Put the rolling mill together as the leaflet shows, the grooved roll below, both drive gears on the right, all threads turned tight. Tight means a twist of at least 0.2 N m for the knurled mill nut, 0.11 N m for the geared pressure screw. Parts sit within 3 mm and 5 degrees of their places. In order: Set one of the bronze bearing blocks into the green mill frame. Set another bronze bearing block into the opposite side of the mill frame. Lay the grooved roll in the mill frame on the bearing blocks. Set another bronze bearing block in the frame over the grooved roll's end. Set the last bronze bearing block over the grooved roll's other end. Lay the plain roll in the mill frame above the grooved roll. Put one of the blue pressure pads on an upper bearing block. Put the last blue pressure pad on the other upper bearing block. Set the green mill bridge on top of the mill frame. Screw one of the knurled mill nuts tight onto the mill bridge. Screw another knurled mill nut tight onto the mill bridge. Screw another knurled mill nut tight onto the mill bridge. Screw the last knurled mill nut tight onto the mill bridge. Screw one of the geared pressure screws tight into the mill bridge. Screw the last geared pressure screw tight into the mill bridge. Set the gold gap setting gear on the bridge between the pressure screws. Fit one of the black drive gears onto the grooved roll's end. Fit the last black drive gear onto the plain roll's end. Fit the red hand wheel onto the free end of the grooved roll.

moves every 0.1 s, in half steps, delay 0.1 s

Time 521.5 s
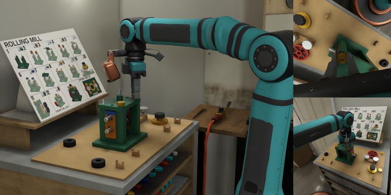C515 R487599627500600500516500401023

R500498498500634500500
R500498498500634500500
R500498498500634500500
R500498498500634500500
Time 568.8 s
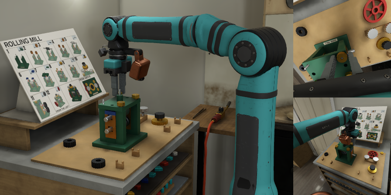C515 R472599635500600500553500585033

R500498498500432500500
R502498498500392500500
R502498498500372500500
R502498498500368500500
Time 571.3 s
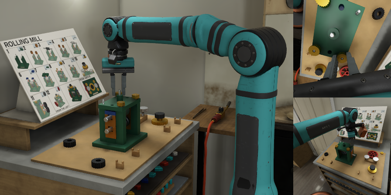C515 R472599635500600500400500501024

R502498498500612500500
R502498498500604500500
R502498498500584500500
R502498498500564500500
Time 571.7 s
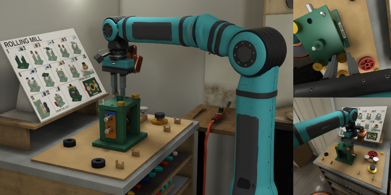C515 R472599635500600500423500563024

R502498498500552500500
R502498498500548500500
R502498498500548500500
R500498498500548500500
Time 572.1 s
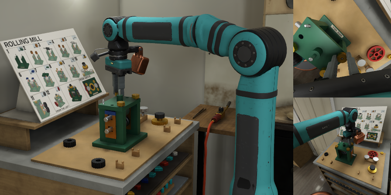C515 R472599635500600500449500586024

R500498498500548500500
R500498498500542500500
R502498498500526500500
hold
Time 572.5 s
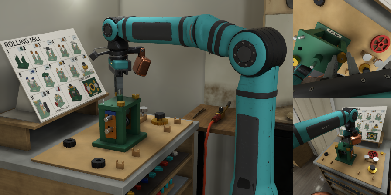C515 R472599635500600500476500597024

hold
hold
hold
R502498498500512500500
R502498498500522500500
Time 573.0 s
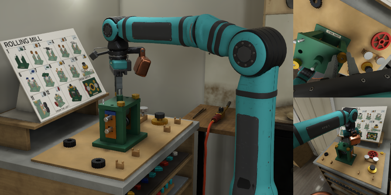C515 R472599635500600500481500598023

R502498498500530500500
R502498498500530500500
R502498498500522500500
hold
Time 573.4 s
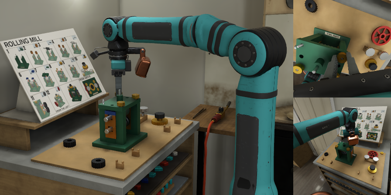C515 R472599635500600500495500600024

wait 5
R500500498
hold
hold
R500500498500520500500
R500500498500536500500
